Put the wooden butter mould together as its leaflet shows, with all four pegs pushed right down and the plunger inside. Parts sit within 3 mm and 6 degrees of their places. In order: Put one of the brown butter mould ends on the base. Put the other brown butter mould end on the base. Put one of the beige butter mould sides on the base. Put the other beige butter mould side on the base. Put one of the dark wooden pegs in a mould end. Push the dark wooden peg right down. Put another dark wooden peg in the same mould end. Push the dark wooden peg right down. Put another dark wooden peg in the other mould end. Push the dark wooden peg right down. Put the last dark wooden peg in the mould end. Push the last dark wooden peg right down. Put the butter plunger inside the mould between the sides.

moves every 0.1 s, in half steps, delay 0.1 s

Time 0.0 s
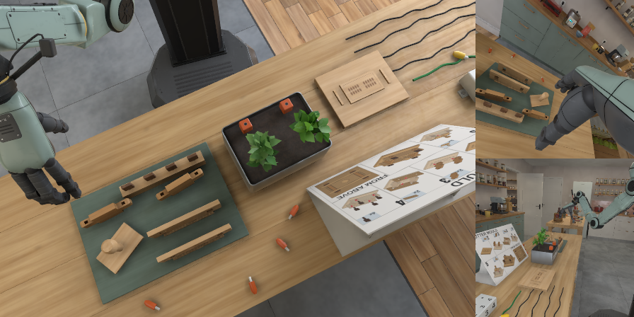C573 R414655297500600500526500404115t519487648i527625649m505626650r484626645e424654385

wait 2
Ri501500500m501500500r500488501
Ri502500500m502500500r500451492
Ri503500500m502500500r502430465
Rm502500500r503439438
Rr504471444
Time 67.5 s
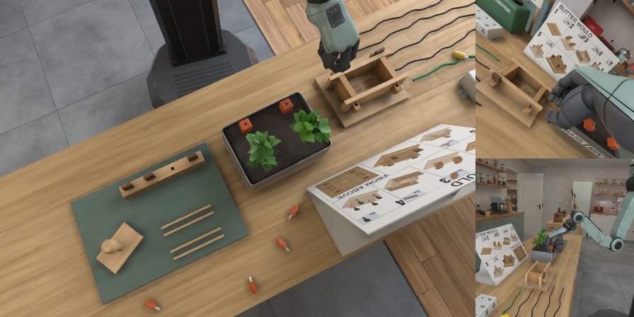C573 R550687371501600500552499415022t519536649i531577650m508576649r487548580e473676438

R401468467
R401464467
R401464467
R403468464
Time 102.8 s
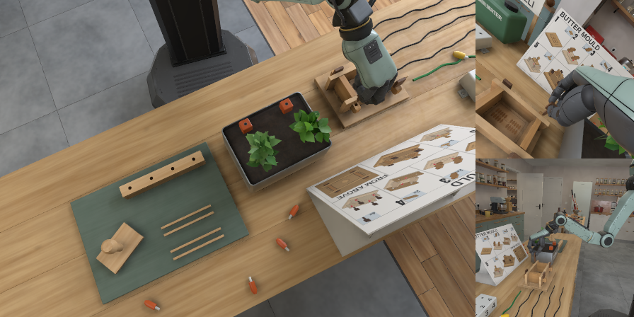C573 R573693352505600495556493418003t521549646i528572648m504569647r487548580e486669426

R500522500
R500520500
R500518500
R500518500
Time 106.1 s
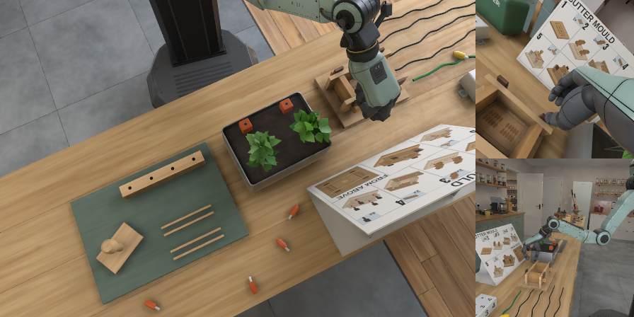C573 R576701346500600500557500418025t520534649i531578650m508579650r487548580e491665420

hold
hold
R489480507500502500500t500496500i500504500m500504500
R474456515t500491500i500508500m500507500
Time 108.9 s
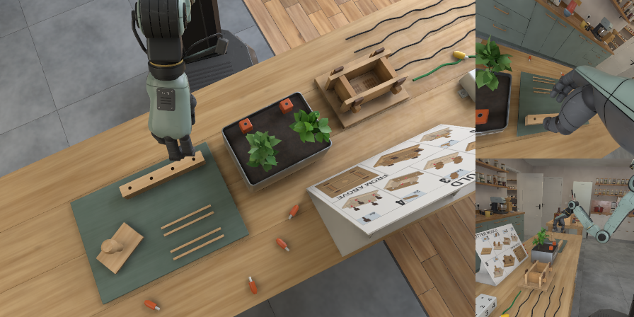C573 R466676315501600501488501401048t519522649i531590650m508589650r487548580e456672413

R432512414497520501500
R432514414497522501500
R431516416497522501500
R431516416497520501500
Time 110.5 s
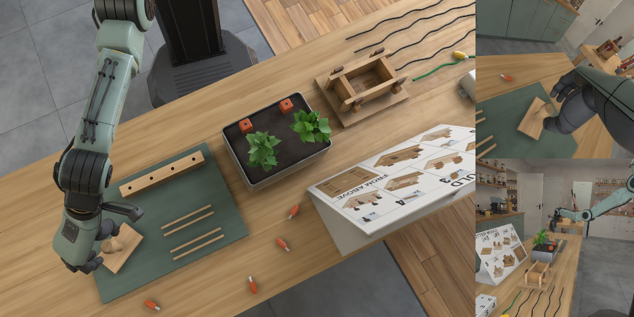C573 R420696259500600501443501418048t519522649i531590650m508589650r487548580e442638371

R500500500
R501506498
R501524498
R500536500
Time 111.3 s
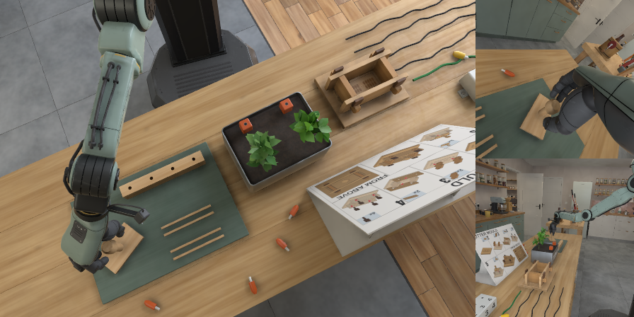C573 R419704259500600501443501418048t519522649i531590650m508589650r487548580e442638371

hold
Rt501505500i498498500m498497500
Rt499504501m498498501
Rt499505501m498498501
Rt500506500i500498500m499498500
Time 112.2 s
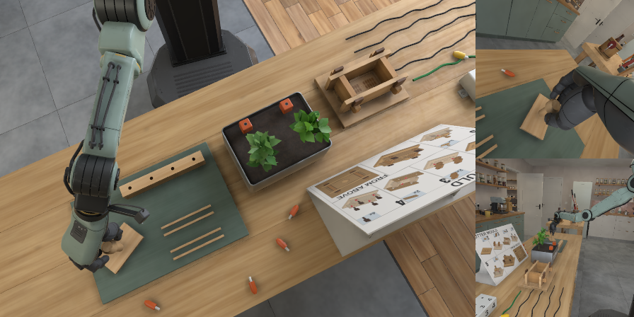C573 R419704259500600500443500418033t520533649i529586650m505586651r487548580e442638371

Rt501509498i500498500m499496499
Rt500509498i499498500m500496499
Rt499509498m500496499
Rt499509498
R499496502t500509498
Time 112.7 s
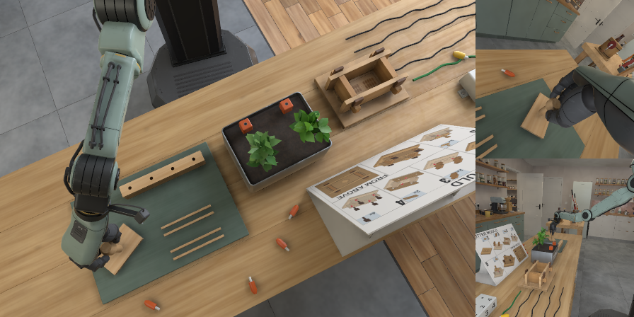C573 R420704259500600500443500418026t520539649i529586651m504583651r487548580e442638371

R500474506500498500500t500509498
R503452511500496500500
R508448526500492500500
R511458542500488500500
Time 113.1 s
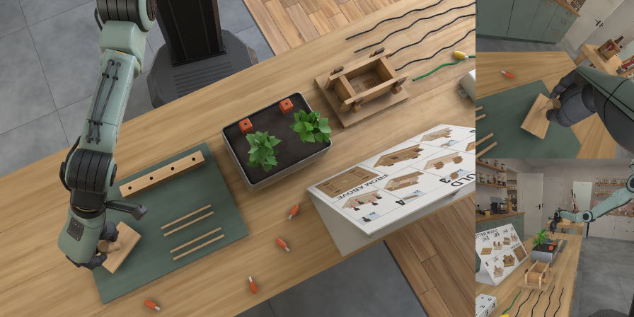C573 R420698260500600500444500417026t520540649i529587651m504583651r487548580e442641373

R511464550500486500500
R514470559500482500500
R517478569503478499500
R520482578503474499500
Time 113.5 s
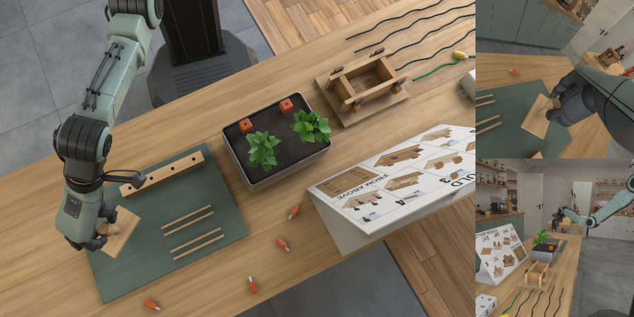C573 R423690271499600499454499411026t520540649i529587651m504583651r487548580e442652384

R523486590503470499500
R528490600503468499500
R532490601503466499500
R534492600503466499500
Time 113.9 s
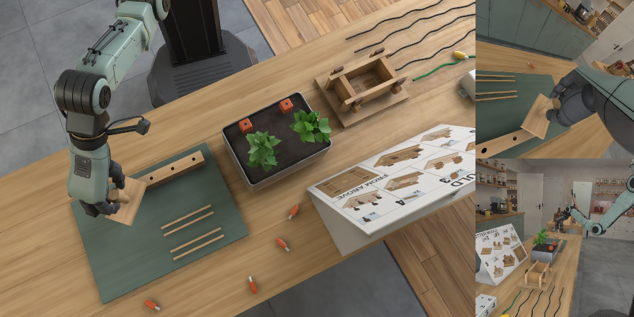C573 R428687290500600499474499403026t520540649i529587651m504583651r487548580e442664399

R539492599504466499500
R541492598504464499500
R546494595503464499500
R549494594503464499500
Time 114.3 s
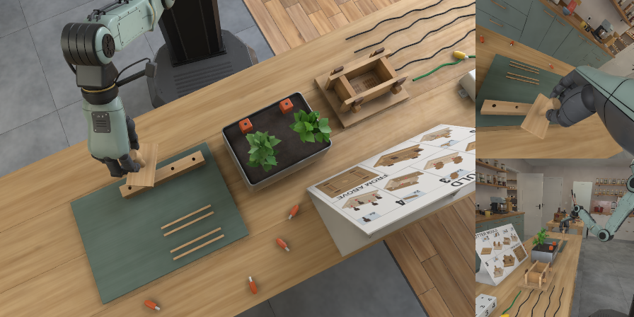C573 R436685312499600499500499400026t520540649i529587651m504583651r487548580e444672415

R554492592503464499500
R559494589503462499500
R562496588504462499500
R565494585504462499500
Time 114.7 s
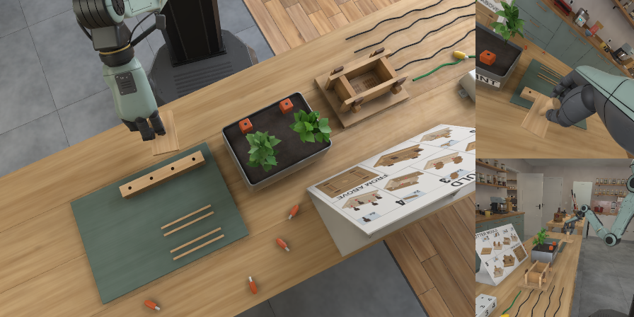C573 R448683333499600499528499404026t520540649i529587651m504583651r487548580e446677429

R570494580503462499500
R574496577503464499500
R579498574503464499500
R582496571503462499500
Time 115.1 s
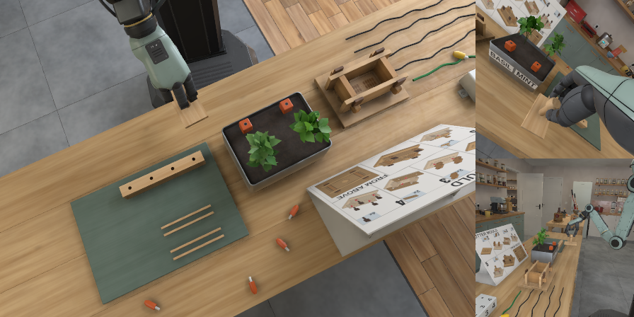C573 R464682350499600499553500415026t520540649i529587651m504583651r487548580e449679440

R585496568503462497500
R587498562503464497500
R590498559503462499500
R593496556501462498500
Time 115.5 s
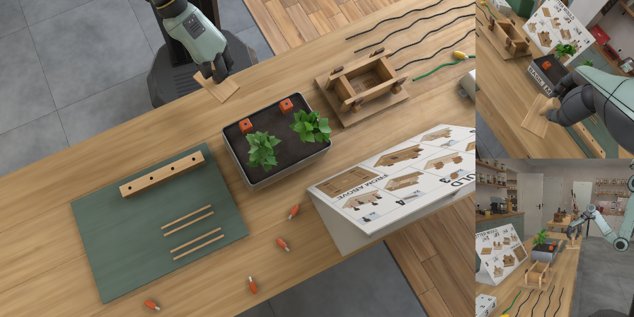C573 R482681365499600500574500433026t520540649i529587651m504583651r487548580e450680447

R595496550501462498500
R597496543503462499500
R600494535503464497500
R602492530501464496500
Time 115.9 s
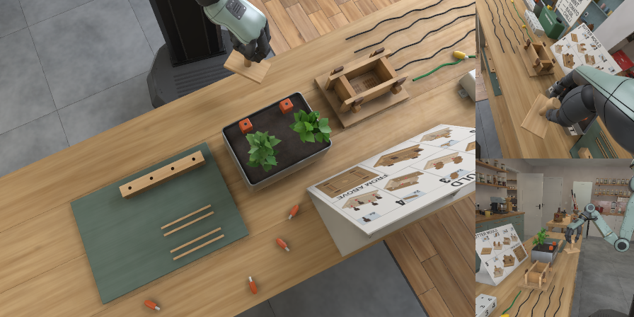C573 R503681376498600499590501457026t520540649i529587651m504583651r487548580e453680446

R604492524501462498500
R604490517501462498500
R607490508503464497500
R608488500503464497500
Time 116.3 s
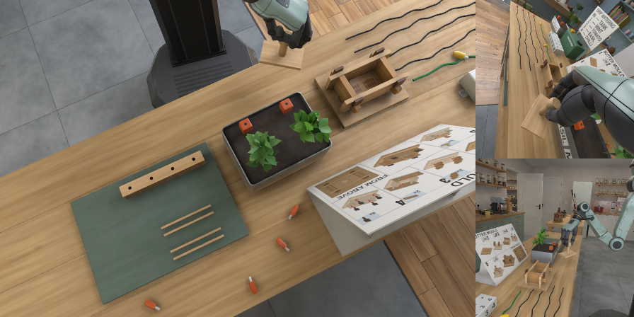C573 R525679382498600499599501484026t520540649i529587651m504583651r487548580e461678436

R608486492501464498500
R608486485499466497500
R606486478501468496500
R602486471501468496500
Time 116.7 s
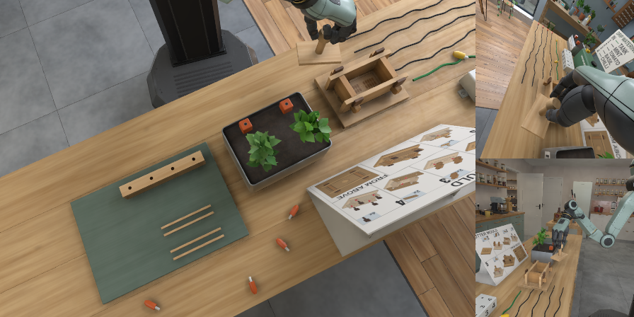C573 R549677380498600500599502511026t520540649i529587651m504583651r487548580e476672423

R600490466499470497500
R594500466499472497500
R584518469501476498500
R568534474499482497500
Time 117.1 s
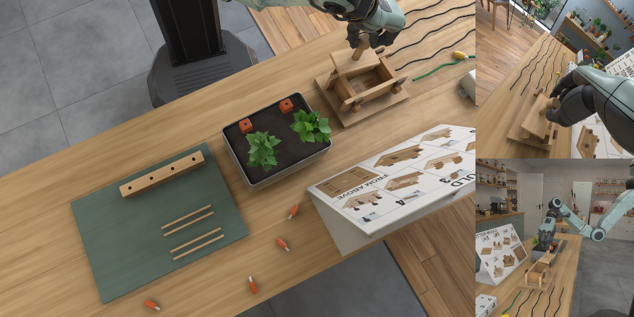C573 R570675373499600500594501534026t520540649i529587651m504583651r487548580e492660411

R541542484499488497500
R519542494
R507524498
R502506501499500497500
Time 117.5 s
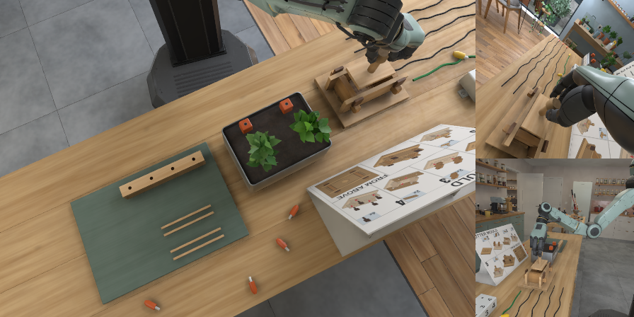C573 R580684369498600500590501543026t520540649i529587651m504583651r487548580e498655407

hold
hold
R499502497501500498500
R496504494503498497500
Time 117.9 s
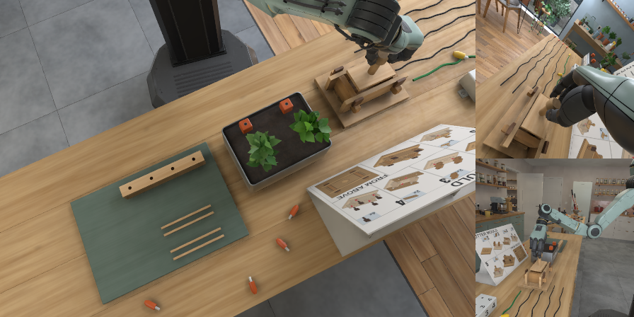C573 R580685369499600500590501543026t520540649i529587651m504583651r487548580e497656407

R496508494503498497500
R497512497
R498514499503500499500
R500516500
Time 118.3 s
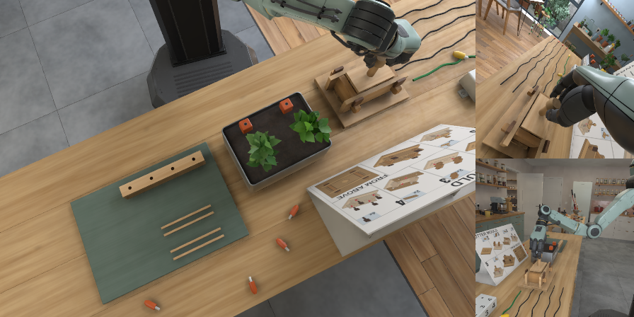C573 R580687368501600502590498544026t520540649i529587651m504583651r487548580e496656407

R498526499
R497538501
R500542500
R500542500498500499500
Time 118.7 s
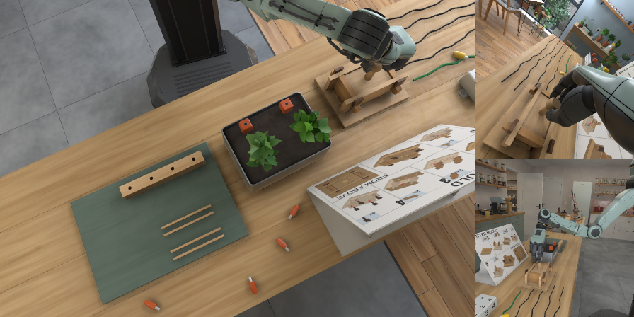C573 R580693368502600503590497544026t520540649i529587651m504583651r487548580e495657408

R500532500
R500522500
R500510500
hold
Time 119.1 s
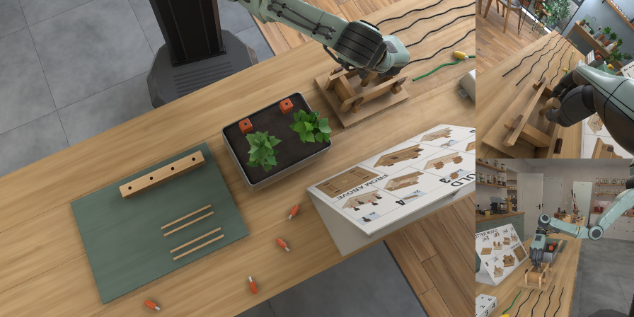C573 R580700368502600502590498544026t520540649i529587651m504583651r487548580e494658409

hold
R499502502t500504499i500498500m500498500
Rt501500500i500500501m500499500
Rt500499500i500501500m500501500
Rt500499500
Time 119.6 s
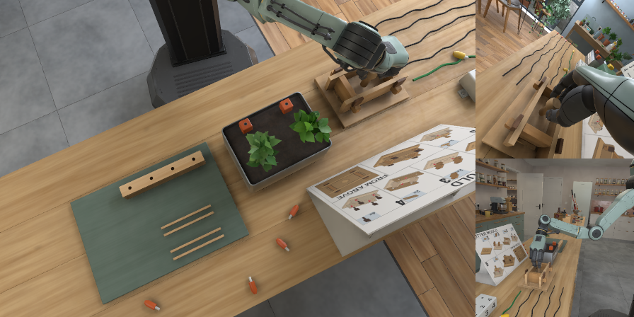C573 R580701368502600502590497544027t520539649i529588652m504584652r487548580e494658409

Rt500499500i500501499m500501500
Rt500499500i500502500m500502500
Rt500495500i500505500m500505500
Rt500488500i501506500m502507499
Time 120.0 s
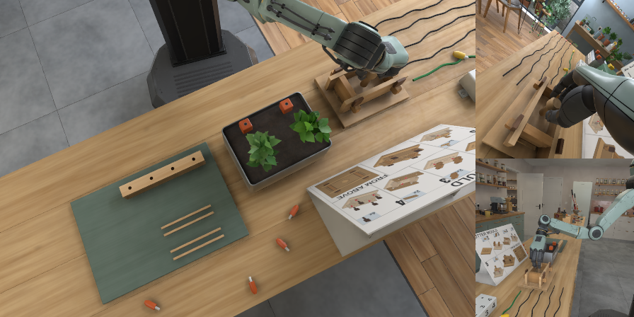C573 R580701368502600502590498544031t520538649i529589651m504586652r487548580e494659409

Rt500485500i501507499m503508499
Rt500487500i501505499m503506499
Rt500493499i501502499m502503499
Ri501499499m501500499
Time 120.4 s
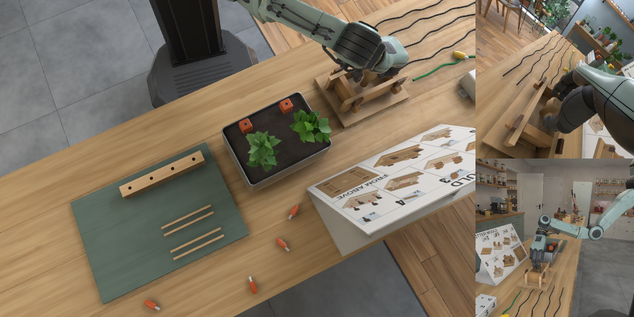C573 R580701368502600502590498544054t520522649i530597650m507595651r487548580e494659409

R500488500i501498500m501498500
R500468500t500499500i500497500m501497500
R498448499i500497500
R495436503i500497500
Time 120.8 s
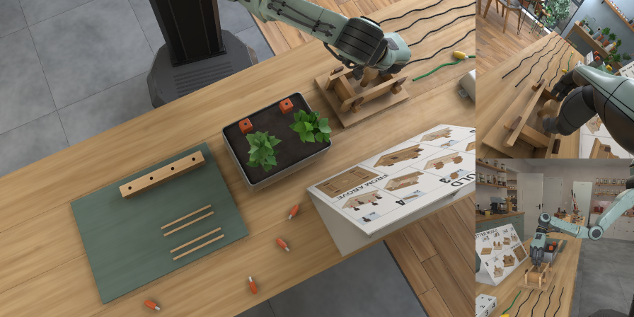C573 R580696368502600502590497544053t520521649i531594650m508592650r487548580e494658409

R486432510
R475434519
R467448525
R467466523
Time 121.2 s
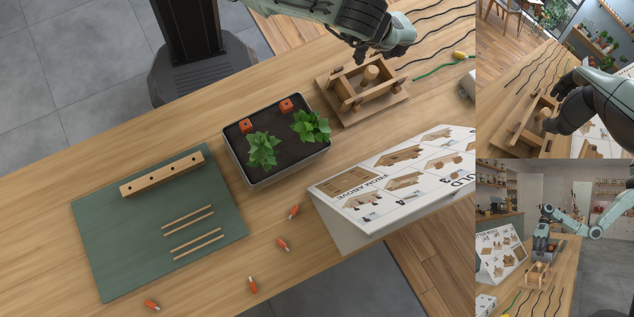C573 R576682371503600501590497544052t520520649i531592650m508592650r487548580e494658408

R477484518
R491494508
hold
hold
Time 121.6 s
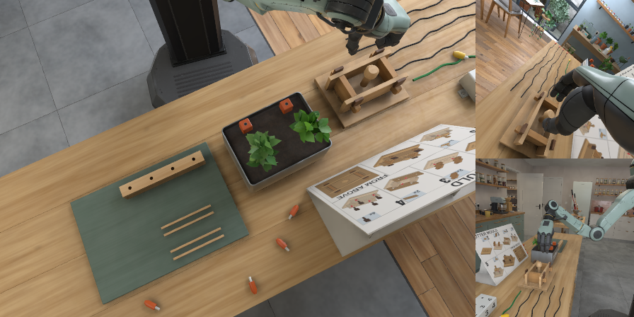C573 R572678374502600501590497544052t520520649i531592650m508592650r487548580e492660410

hold
hold
hold
hold
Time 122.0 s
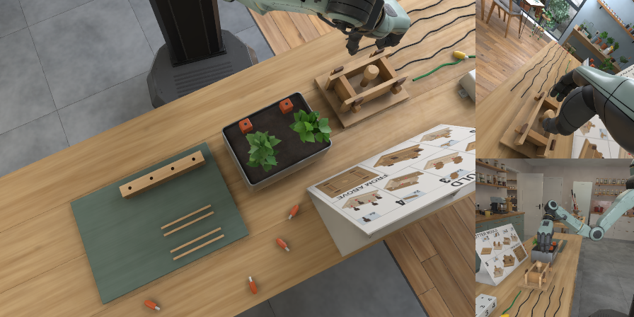C573 R572678374502600502590498544052t520520649i531592650m508592650r487548580e492660410

hold
hold
hold
hold
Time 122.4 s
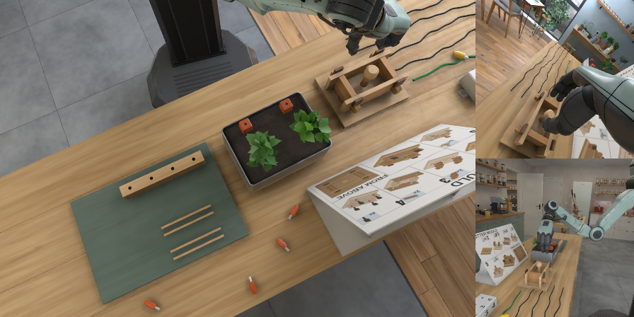C573 R572678374502600502590498544052t520520649i531592650m508592650r487548580e492660410

done
